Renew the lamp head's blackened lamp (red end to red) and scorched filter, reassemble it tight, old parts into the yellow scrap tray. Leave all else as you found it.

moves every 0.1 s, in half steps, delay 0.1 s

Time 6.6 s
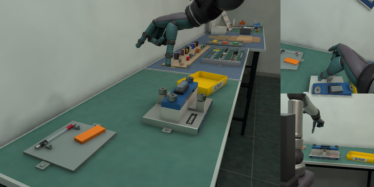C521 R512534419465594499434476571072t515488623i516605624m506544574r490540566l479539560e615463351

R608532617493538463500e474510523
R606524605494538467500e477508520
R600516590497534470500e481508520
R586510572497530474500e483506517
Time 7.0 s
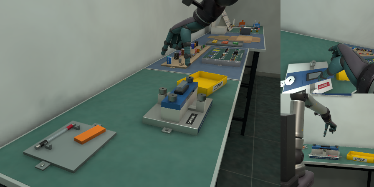C521 R529540437485599500447492584072t515488623i516605624m506544574r490540566l479539560e612464354

R571506556500524480500e488506512
R554504539501520486500
R534502522500512490500
R518498509
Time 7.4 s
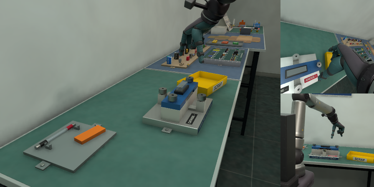C521 R544542449499600500462499592072t515488623i516605624m506544574r490540566l479539560e609465357

R507498503
hold
hold
hold
hold
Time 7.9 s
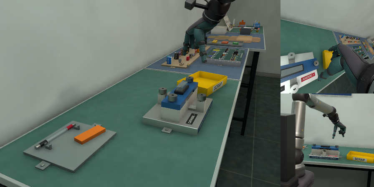C521 R545542450500600500463500593072t515488623i516605624m506544574r490540566l479539560e609465357

hold
R504498497
hold
hold
R502498500
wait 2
R500518498500514502500t500511501i499489501
R495540495500528500500
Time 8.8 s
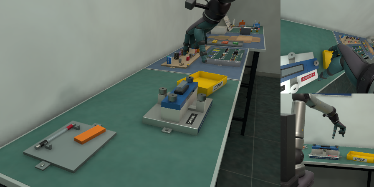C521 R545542450500600500463500593072t515488623i516605624m506544574r490540566l479539560e609465357

R490568492500544500500t500513501i500487501
R490578490500550500500t500512500i500487500
R494568491502544500500t500513500i500487500
R497546494502532500500t500504500i500499500
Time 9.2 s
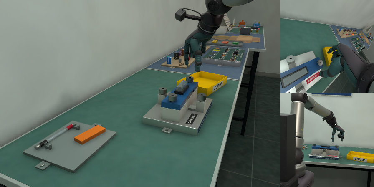C521 R543553448500600499488501599046t515504624i515587625m506544574r490540566l479539560e598469356

R500524498t501513500i501488500m500500499r500500499l500500499
Rt500504500i500497500m500499500r501500500l500501500
Rr500500501
Rm500500501r500500501
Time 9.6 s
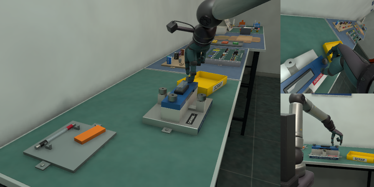C521 R543558448500600500498500600031t516514625i515578625m506543574r490540566l479539560e595470355

hold
Rl500499500
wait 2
R502512500t500505500i500495500
R502524500
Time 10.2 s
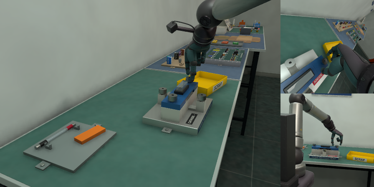C521 R543558448500600500498500600033t515514624i515580625m506544575r490540567l478539560e595470355

R502522502t500505500i500495500
R504512501t500504500i500495500
Rt500504500i500495500
Rt500504500i500495500
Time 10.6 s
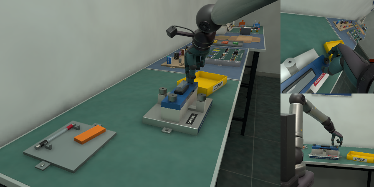C521 R543561448500600500498500600024t515520624i515573625m506544575r490540567l478539560e593471356

R502498500t500504500i500495500
Rt500504500i500495500
Rt500504500i500495500
Rt500504500i500495500
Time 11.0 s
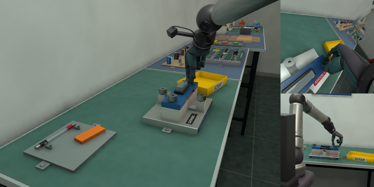C521 R543561448500600500498500600016t515524625i515568625m506544575r490540567l478539560e593471355

Rt500505500i500495500
Rt500505500i500495500
Rt500505500i500499500
Rt499502499i500496499
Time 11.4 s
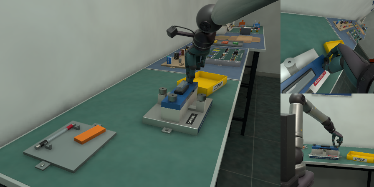C521 R543561448500600500498500600011t515528625i515565626m506544575r490540567l478539560e593471355

Rt500507498i501491497m500500498r500500498l501501498
R502500500500494500500t501513496i502485495m500500497r500500497
R502500500500466500500t502520493i504478492m500500497l501500497
R502500498498432500500t502522493i504477492m500500497r500500497l501500497
R502500498498412500500m500500497r500500497
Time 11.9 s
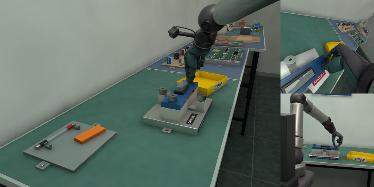C521 R543562448501600500480500598008t515530624i516564625m506544572r490540563l479539557e598469358

R502498500500410502500m500500497r500500497l501500498
R502498500500414502500i504477491m500500497r500500497l500500498
R502498500500438502500m500500497l500500498
R502498498500466502500m500500497r500500497l500500498
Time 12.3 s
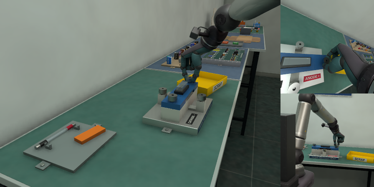C521 R543561448501600500439501579008t515530624i516563626m506544568r490540560l479539554e609467366

hold
Rm500500497r500501498l500501498
R502498498
R502498498500498500500
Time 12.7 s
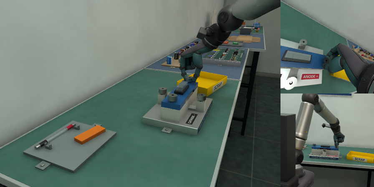C521 R543561448500600500432500573009t515530624i517563625m506544565r491540558l479540552e614467370

R502500498500484500500t503521493m500501498r499501499l500501499
R502500498500464500500
R502500498498448500500
R502498498498444500500t504521493r500502499
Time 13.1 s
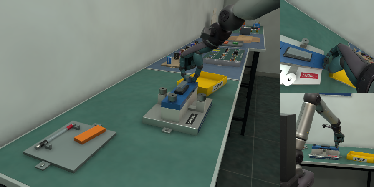C521 R543561448500600501423500564009t515530624i517563625m506545563r490541557l478541551e616468372

R502498498500456500500
hold
hold
hold
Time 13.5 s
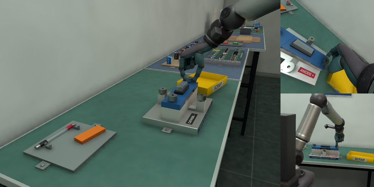C521 R543561448500600501410500544009t516530624i517563625m506545563r490543556l478541551e622470380

hold
R502494498t502513496i501486495
R502488498t500502499i500498499
Rt500498500i500502500
R502490498500500500500t500496500i501503500
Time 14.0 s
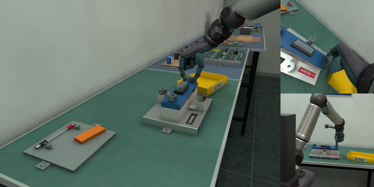C521 R543561448500600500410500544011t516529624i516565626m506545563r490543556l478541551e622470380

Rt500492500i500507500m500499502r500499501l500499501
Rt500484500i500517499m500499506r500498504l501498503
Rt500487500i499514500m500498507r500499504l500498505
Rt500492500i499508500m500499507r500499507
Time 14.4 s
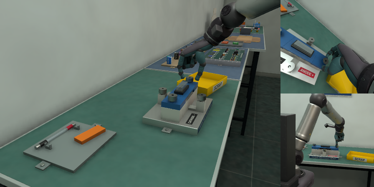C521 R543560448500600500410500544027t516518624i516576625m506544566r490541558l479540553e622470380

Rm500500506
Rr500499505l501500502
Rr500500502
R508498501m500500501r500500502l501500502
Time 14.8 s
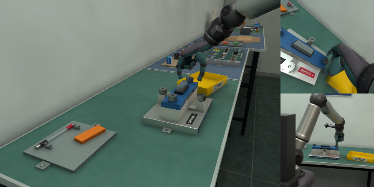C521 R543560448500600500410500544034t515513624i515580625m506544573r490540565l479539557e622470380

R537502503l500500502
R562506507
R546506496l500500502
R506504479l500500501
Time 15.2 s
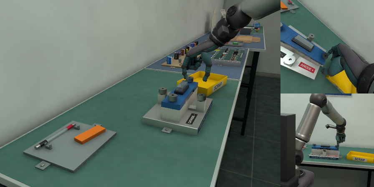C521 R550561449500600500410500544034t515513624i515581626m506543574r490540566l479539559e625469379

R487500460
R497500448i501497500
R519500446i502494500
R537500459i503487500
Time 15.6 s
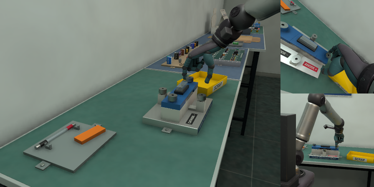C521 R549561442500600501410500544040t515513624i514594625m506543574r490540566l478539560e627467374

R545500490i502481500
R538500520i500483500
R512500543i500495500
R491500550i499503500
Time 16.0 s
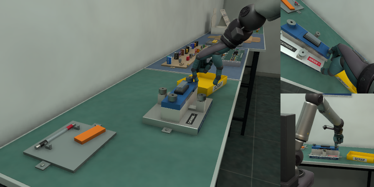C521 R555561442500600500410500544031t516513624i516574625m506543574r490540566l478539560e629466372

R475500543i499506500
R468500528i499509501
R466500502i499511501
R471498477i500508500
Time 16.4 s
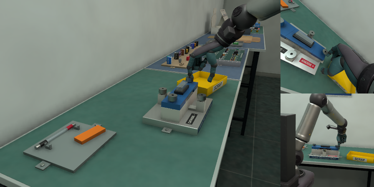C521 R551561449500600500410500544032t515513624i515578625m506543574r490540566l478539560e627469378

R489496459i500504500
R503498449
R520498452i502496500
R534498463i502490501
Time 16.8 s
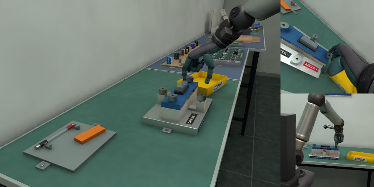C521 R549561442500600500410500544040t515513624i514594625m506543574r490540566l478539560e626467374

R541498491i502485501
R538498520i500485500
R518500543i499489499
R498500555
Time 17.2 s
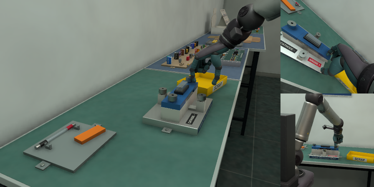C521 R554561441500600500410500543032t516513624i517577625m506543574r490540566l478539560e629466372

R480500548i498500500
R471500532i498506501
R468500502i498509501
R473500476i499509501
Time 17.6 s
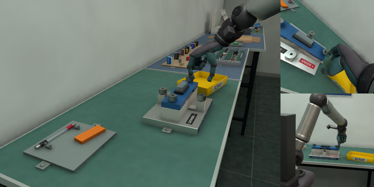C521 R551561449500600500410500544030t515513624i515573625m506543574r490540566l478539560e627469378

R488498457i500507500
R503498447i501505500
R519498448i502498500
R534498461i503490501
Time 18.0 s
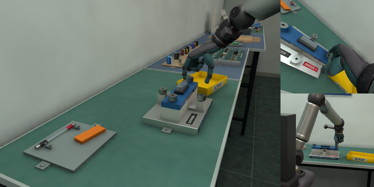C521 R549561444500600500410500544040t515513624i512593624m506543574r490540566l478539560e626468376

R541498491i503484501
R538500520i501483501
R518500543i499488500
R497500553i499494500
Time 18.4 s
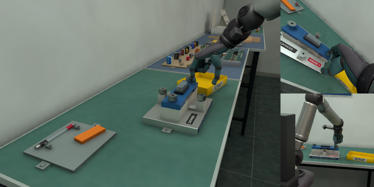C521 R554561441500600500410500543032t516513624i517577626m506543574r490540566l478539560e628466372

R480500548i498499500
R472500534i498506500
R468500504i498510501
R471500477i499511500
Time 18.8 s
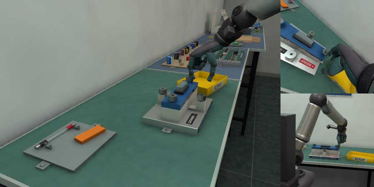C521 R551561449500600500410500544030t515513624i515573625m506543574r490540566l478539560e626469379

R481498453i500509500
R488498445i501506500
R478494478i502499500
R468492524i503493501
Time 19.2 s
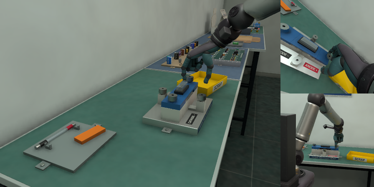C521 R547561443500600500410500544037t515513624i513588625m506543574r490540566l478539560e625468376

R471494542i502493500
Ri501497500
Ri500498500
hold
